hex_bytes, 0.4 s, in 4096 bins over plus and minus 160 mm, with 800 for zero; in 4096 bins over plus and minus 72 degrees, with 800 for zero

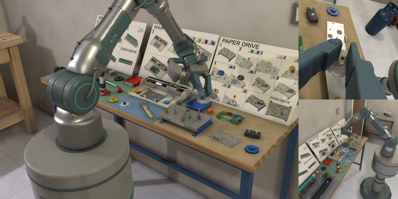R 184 605 1195, 25 57 -78, -91 -15 -39, 12. Base. Camera 741, -3 46 89, 100 6 0

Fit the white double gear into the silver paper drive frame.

5BAA7A73C79B7E9840E2F800800800
